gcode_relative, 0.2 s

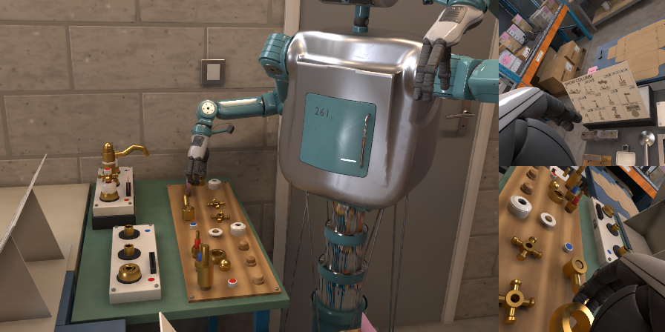R 123 -473 84, -1 0 -100, 94 34 -1, 42, tips 16 18 124, 22 74 125, 4 76 126. L 401 319 530, 0 0 -100, -100 0 0, 96, tips 15 12 123, 21 -106 124, 4 -106 125. Base. Camera 1289 598 696, -75 -56 -34, -61 79 3

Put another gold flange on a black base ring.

T1 G91 G1 X55.7 Y8.2 Z1.5 A0.0 B0.0 C0.0 S26.9
